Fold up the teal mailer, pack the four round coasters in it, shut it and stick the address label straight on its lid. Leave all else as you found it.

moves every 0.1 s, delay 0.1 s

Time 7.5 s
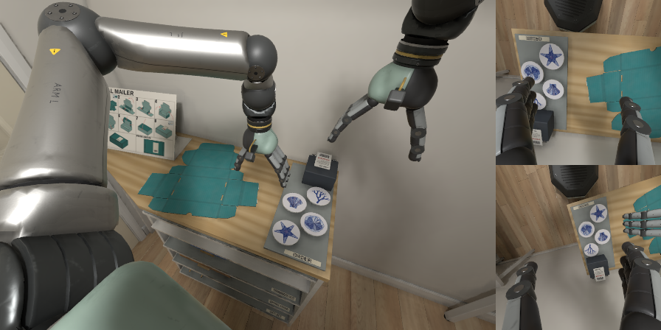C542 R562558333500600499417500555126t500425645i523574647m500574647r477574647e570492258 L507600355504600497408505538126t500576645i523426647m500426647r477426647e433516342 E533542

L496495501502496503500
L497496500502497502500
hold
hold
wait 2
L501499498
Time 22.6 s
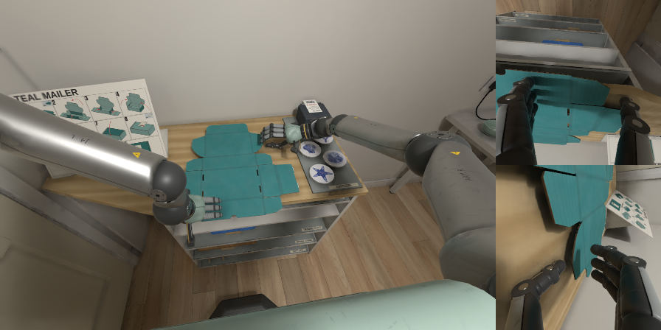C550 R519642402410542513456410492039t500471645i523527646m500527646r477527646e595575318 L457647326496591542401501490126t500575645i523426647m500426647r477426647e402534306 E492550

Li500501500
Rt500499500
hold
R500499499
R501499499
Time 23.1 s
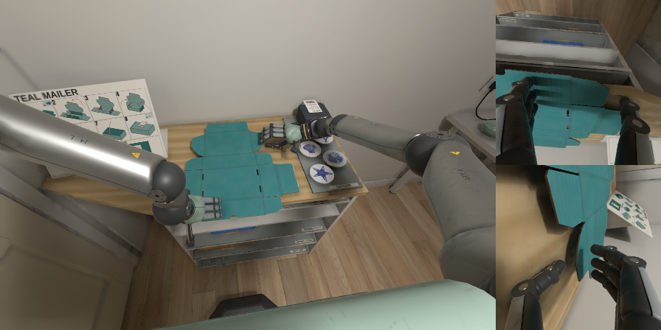C550 R519641402410542513456410492039t500471645i523527646m500527646r477527646e595574318 L457647326497591542401501490126t500575645i523425646m500426647r477426647e402534305 E492550

hold
Rt500499500 Li500502501
Rt500499501
hold
R495499499 Li500503501
R486499500
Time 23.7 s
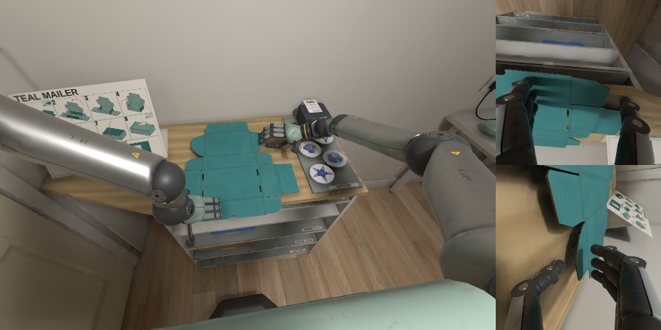C550 R519641402410542513456410492040t500470645i523527646m500527646r477527646e595574318 L457647326497591542401501490126t500575645i523425646m500426647r477426647e402534305 E492550

R478498500
R476498501
R476498501t500501499
R476498501
R481498501 L499496503501500501500
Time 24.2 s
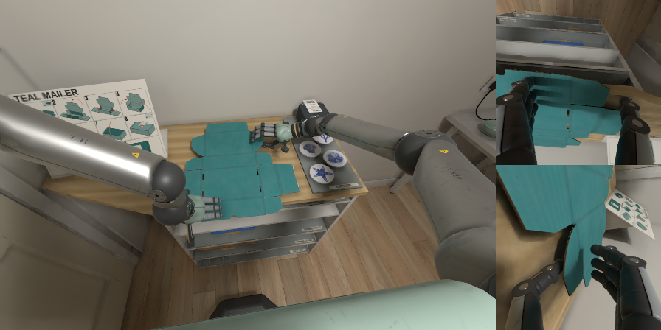C550 R509641403410542513457410492040t500470645i523527646m500527646r477527646e590576320 L457647326497591542401501490126t500575645i523425646m500426647r477426647e402534305 E492550

R491498500 L499485511502501501500
L500479520503501500500
L500482527504501499500i500499500
L500492530505501498500
L500505528505502498500e494508499
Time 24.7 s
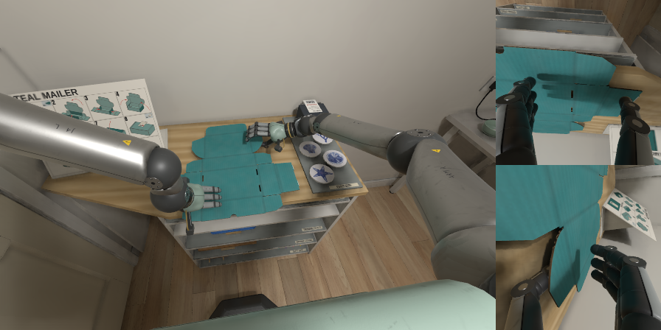C550 R504641403410542513457410492039t500470645i523527646m500527646r477527646e587576321 L457640334498589546400502491126t500575645i523427647m500426647r477426647e399531303 E492550

L499511522504501498500e496513501
L499512511e495516501
L500512501e493519500
L500511498e495520501
Rt500500501 L499509498e496514500
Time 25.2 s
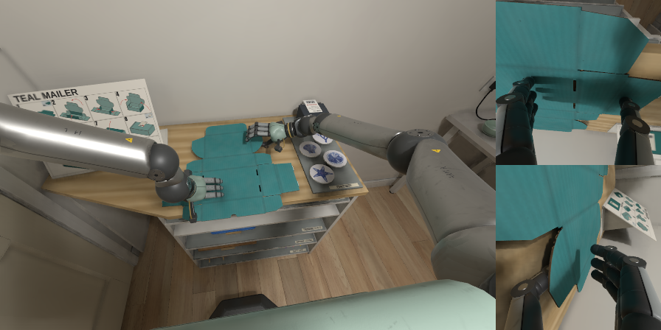C550 R504641403410542513456410492040t500470645i523527646m500527646r477527646e587576321 L457645343501587550400505493126t500575645i523426647m500426647r477426647e396537302 E492550

R499499499 L499507498e499509501
hold
Rt500502500
hold
R499493497505498499500 L500506498501501501500i500501500
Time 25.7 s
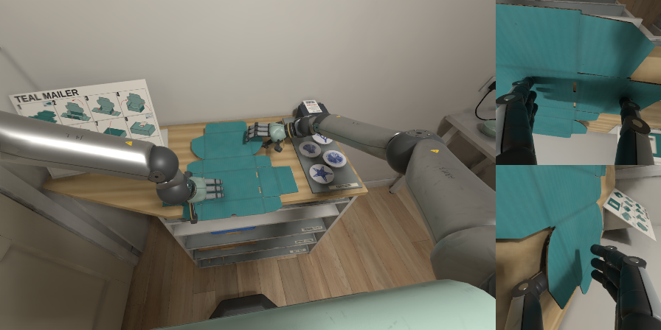C550 R504641404410542513457410492041t500469646i523527646m500527646r477527646e587576321 L457647344502586551400506493126t500575645i523425646m500426647r477426647e394540303 E492550

R498481494514493496500t500503499 L500507497505501501500
R497472492520489493500 L500507497507501500500
R498470489522488492500 L500507497508501500500e496516500
R499473486522487492500 L499508497508501500500i500501501e493519498
R499475485521487492500t500503499 L499509498507501500500e491521496
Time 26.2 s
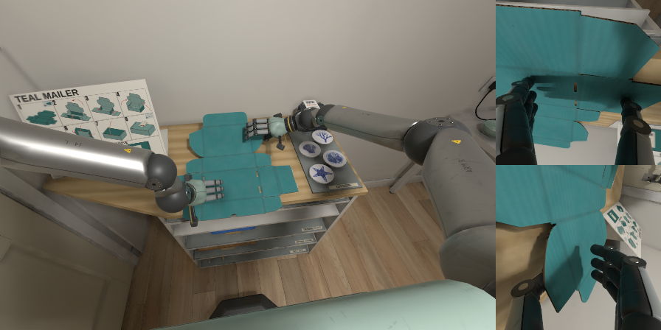C550 R503632401412547512452420463040t500470645i523527646m500527646r477527646e593567321 L457646344503581559400507494126t500577644i523426646m500426647r477426647e393543302 E492550

R500477484521487491500 L500509498507502500500e490521494
R501479482521486491500 L500509498508502500500t500497501e489521493
R502480481520486491500 L500508498507501500500t500496501e492517495
R503480479520486491500 Li500503501
R504483476519485491500 Lt500495502
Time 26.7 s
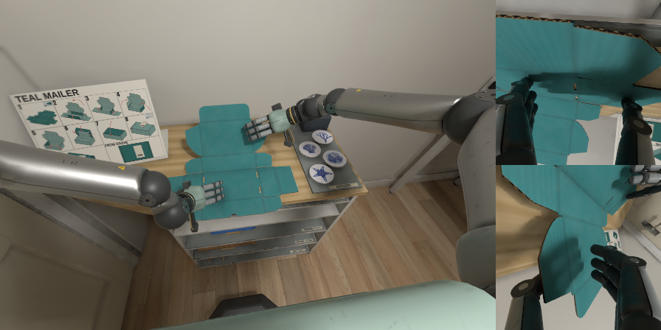C550 R504620392418556511457451424039t500471645i523527646m500527646r477527646e601551318 L457646344504571570400509497126t500578644i523424646m500426647r477426647e388552300 E492550

R505484473519484491500t500502500 Li500505502
R505486471519483492500e511473489 Lt500494503
R506489469518483492500e511476488
R506491469518483492500e512486488 Lt500493503i500506503
R507493467518482491500e513490487
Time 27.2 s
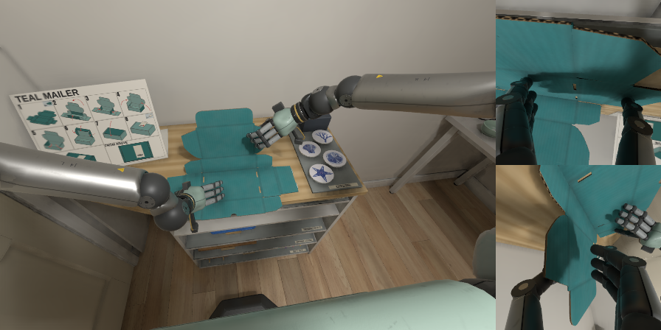C550 R507612377424565510478489403039t500470645i523527646m500527646r477527646e608537312 L457646344504571570400509497126t500578644i523424646m500426647r477426647e387552300 E492550

R507496467516482491500e512492488 Lt500493503i500507503
R507500466513482492500e510496490 Lt500492503
R507503466509483492500e508496492 Li500508503
R507507466506484492500e504494495
R507511467504485492500e503497497 Lt500491504i500509503
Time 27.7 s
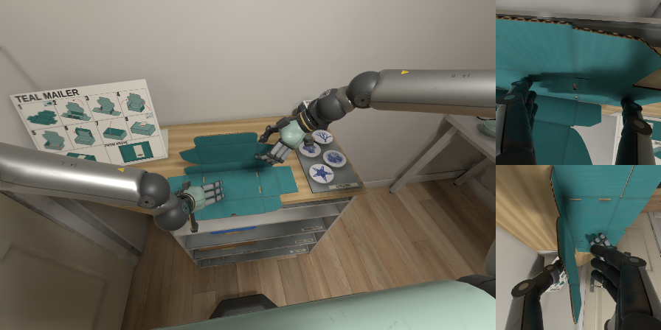C550 R512612358433574504513517402039t500471645i523527646m500527646r477527646e614534305 L457646344504571570400509497126t500577644i523424646m500426647r477426647e387552300 E492550

R507515468503486493500e502503499
R505514474502488494500e500503501 Li500510503
R502506488501494497500 Lt500490504
R498497504499502500500t500501499 Li500510504
R494487523497511505500 Li500511504
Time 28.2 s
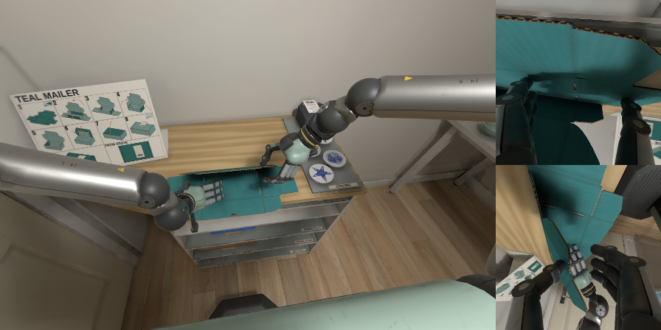C550 R515618344441581495536520409039t500471645i523527646m500527646r477527646e616534305 L457646344504571570400509497126t500577644i523424645m500426647r477426647e387552300 E492550

R491484537495516508500 Lt500489504
R491486543495518510500 Li500512504
R490491543492519510500t500500501
R490497541486521509500 Lt500488504i500513505
R490502539482521509500t500499501e485512515
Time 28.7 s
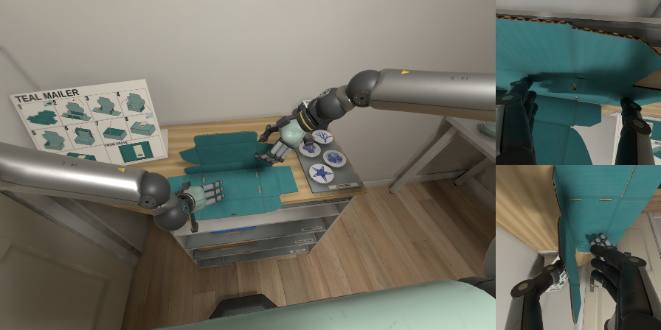C550 R511611363430572506506514401038t500471644i523527646m500527646r477527646e614538307 L457646344504571570400508497126t500577644i523424645m500426647r477426647e387552300 E492550

R490506537480521509500 Li500514505
R491510536479520509500 Lt500487505
R492513534479520510500 Li500515505
R494516532479519509500 Li500516505
R495517528479518509500
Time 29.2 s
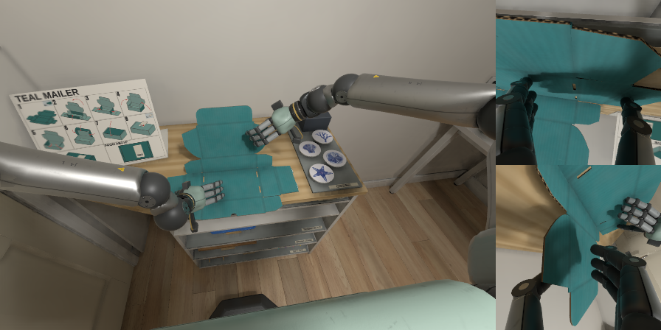C550 R506614383422562509469474409039t500470645i523527646m500527646r477527646e606547315 L457646344504571570400508497126t500577644i523423646m500426647r477426647e388552300 E492550

R496515521482515508500 Lt500487505
R498508510491507504500 Lt500486505i500517506
R499502503498502501500
Lt500486505
Li500518506
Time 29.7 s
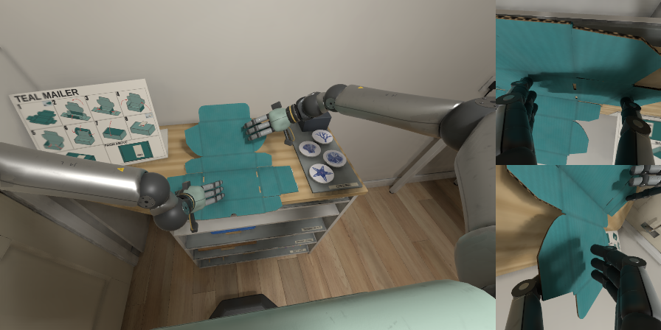C550 R504620392418556511456449426039t500470645i523527646m500527646r477527646e601556318 L457646344504571570400509497126t500577645i523424646m500426647r477426647e387552299 E492550

Lt500486505
hold
R500501501 Lt500485505i500519506
Li500519505
hold
Li500520505
hold
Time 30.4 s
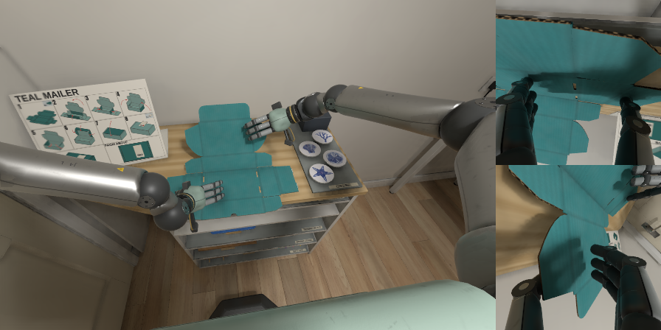C550 R504620393418556511456449426039t500470645i523527646m500527646r477527646e601556318 L457646344504571570400508497126t500576645i523424646m500426647r477426647e387552300 E492550

R501500500 L501507500498501500500i500520506
R514502501500499500500 L501496503492500500500
R529505501501498499500 L500482507485499501500i500520506
R535509498502496498500 L499478511479499502500t500498500
R535512492502494498500 L499481512474498503500t500509497i500491498
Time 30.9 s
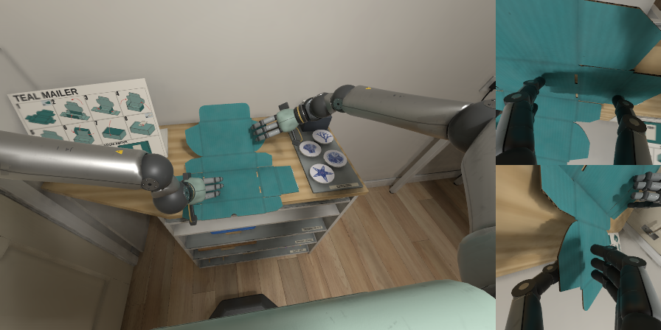C550 R513622392418556510457450425039t500470645i523527646m500527646r477527646e604556316 L458642346503581558400507496120t500564649i523442651m500426647r477426647e389548299 E492550

R532517488503493497500 L498489513472497503500t500511496i500484496e522481512
R528522485503492496500 L498496514471497503500t500509497i500484495e529488516
R522526483503491496500 L498506514472498502500t500505498e535500519
R516529481504490496500 L499515513474498502500e541511521
R505530481503491496500 L499517507483498501500e531512515
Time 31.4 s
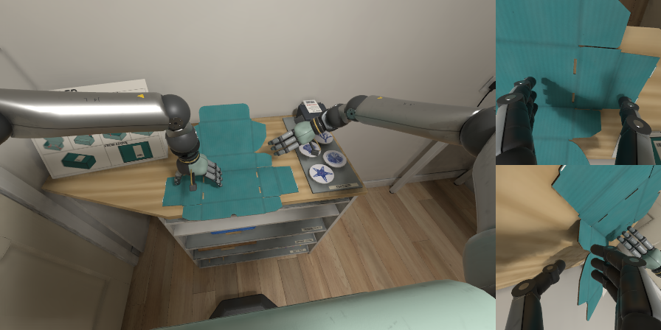C550 R528634385421561501466457416039t500470645i523527646m500527646r477527646e607556313 L456641352496599510401497490126t500574645i523427647m500426647r477426647e401540306 E492550

R494529481502493497500 L500514501
R491519485502496498500 L498512498
R495506493 L498511498
L499509498
Lm500501500
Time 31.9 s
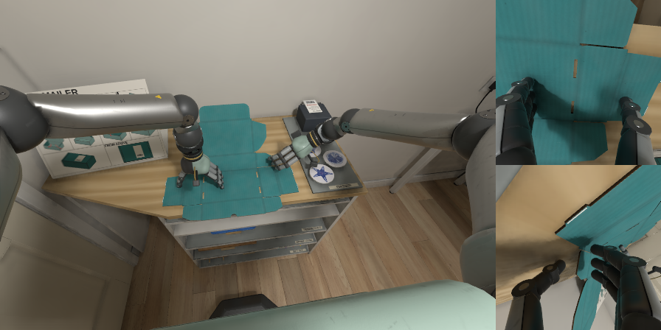C550 R527645379423564497472462412039t500470645i523527646m500527646r477527646e606559314 L456647354496600500401496489126t500575645i523425646m500425646r477425646e409545310 E492550

hold
R500500500 Li500501501r500501501
hold
Lm500502501r500502501
Li500502501
R500499499
hold
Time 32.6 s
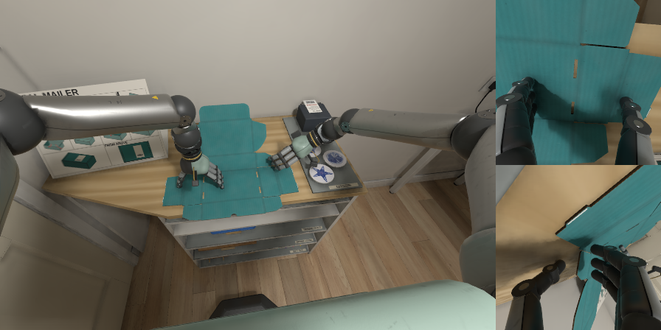C550 R527645379423564496472461412039t500470645i523527646m500527646r477527646e606559314 L456648354498600500401498489126t500576645i523426646m500426646r477426647e407545309 E492550

Lm500502501
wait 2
R490498498
R480496496 Lr500502501
R475496494e492499506
R476495494500501500500e493497506
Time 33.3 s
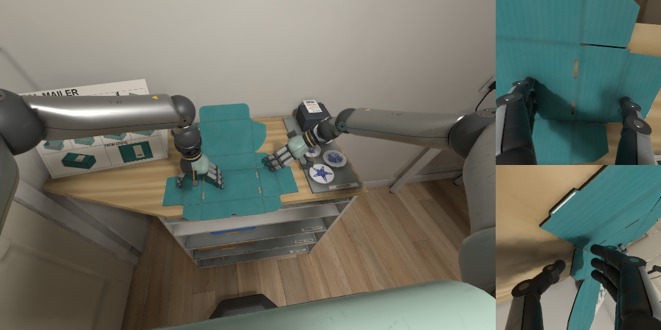C550 R522644378423564496472461412039t500470645i523527646m500527646r477527646e605559315 L456648354499600500401499489126t500576645i523426647m500426647r477426647e407545309 E492550

R486490488499505500500
R496485480499510500500 Li500502501
R496484476499516500500
R491485477499520501500
R484486480499521502500
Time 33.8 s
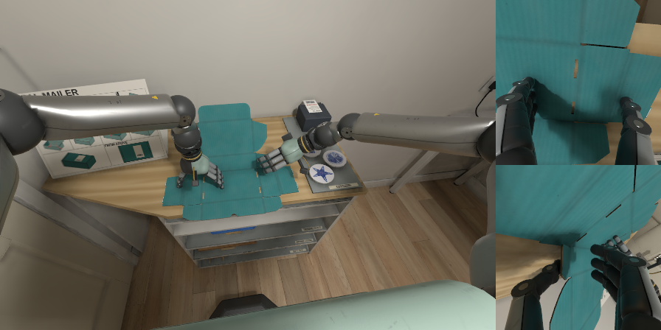C550 R515638370424564510456460420041t500469646i523527646m500527646r477527646e613557309 L456648354499600500401499489126t500576645i523426647m500426647r477426647e407545309 E492550

R479489485500519503500t500502499
R474492490501516503500
R473496495501512503500 Lr500502500
R473501501501506502500t500503499e485504514
R474505506500502501500
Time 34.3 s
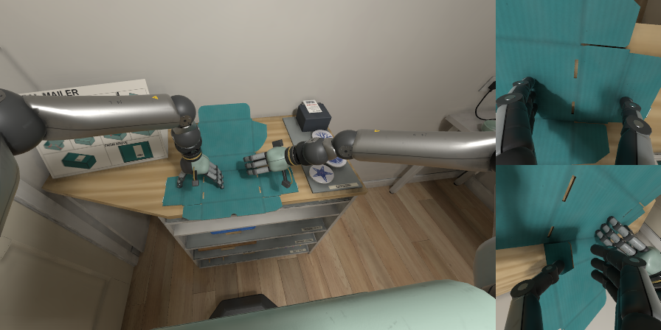C550 R503634365428561533436458436040t500470645i523527646m500527646r477527646e617560305 L456648354499600500401499489126t500576645i523426647m500426647r477426647e407545310 E492550

R477508512
R483511514 Lr500501501
R490507509 L499506498
R498501502
R511490494
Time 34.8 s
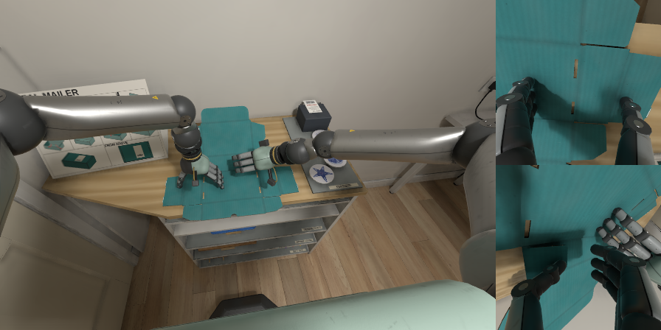C550 R494638370428560533436458436038t500472644i523527646m500527646r477527646e608563313 L457648354499600500401499490126t500576645i523426647m500426646r477426646e407545309 E492550

R522481488t500499500
R525475489t500499501 Lr500502501
R524471493t500498501
R523471497
R521474500
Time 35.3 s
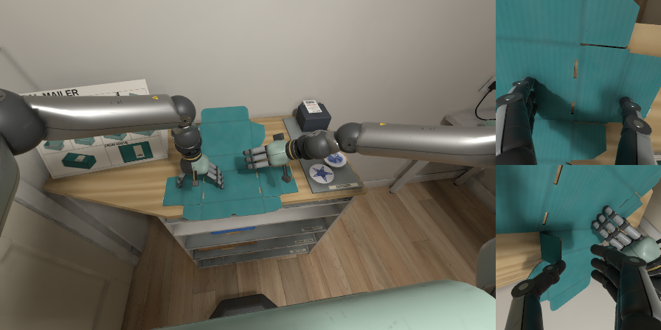C550 R506626366428560534435458436039t500471645i523527646m500527646r477527646e618558304 L456648354498600500401498489126t500576645i523426647m500426646r477426647e407545310 E492550

R513483501 Lm500503501
R504494500 Li500503501
hold
Lr500502501
hold
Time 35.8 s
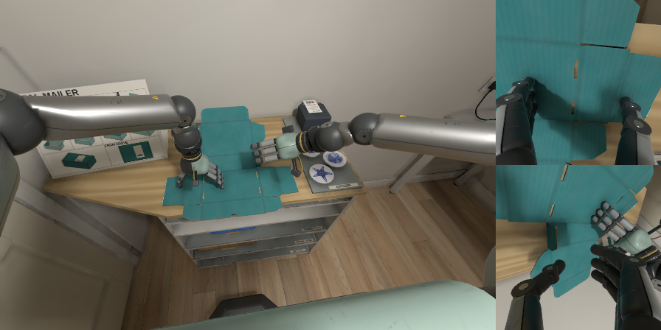C550 R510621366428560534435458436039t500470645i523527646m500527646r477527646e622555300 L456648354499600500401499489126t500576645i523426646m500426646r477426647e407545310 E492550

hold
R499500499
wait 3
R501498474502495495500e505493495 Lr500502500
R503497449503490489500e510487488
R503498445505486483500e504484495 L499506498
R500501453506482479500
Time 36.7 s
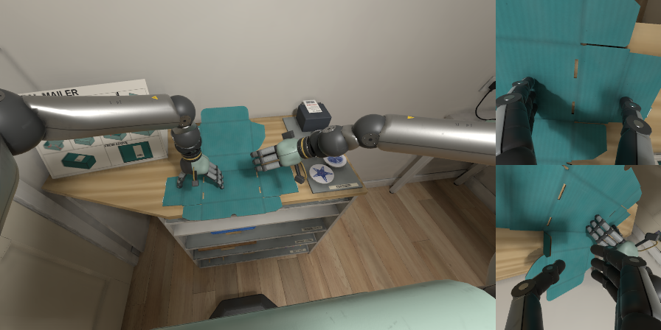C550 R511621355430565530437464431039t500470645i523527646m500527646r477527646e625552296 L456648354499600500401499490126t500576645i523426646m500426646r477426646e407545309 E492550

R498504462506480478500 Lr500502501
R497506467507480477500
R496507471508481477500
R495509473508481477500e456475534
R494511474509481476500e445474537
